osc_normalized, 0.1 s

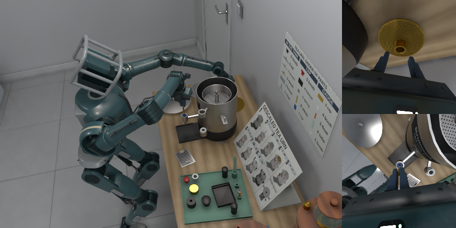R 413 81 235, 6 16 -99, 95 -32 1, 6. L 695 290 62, 39 -21 -90, 50 87 1, 52. Base. Camera 518 -1146 1432, -10 69 -71, 99 2 -11

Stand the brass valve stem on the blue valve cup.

[0.001, 0.001, -0.013, 0.000, 0.000, 0.000, 0.99, 0.000, 0.000, 0.000, 0.000, 0.000, 0.000, 0.06, 0.000, 0.000, 0.000]
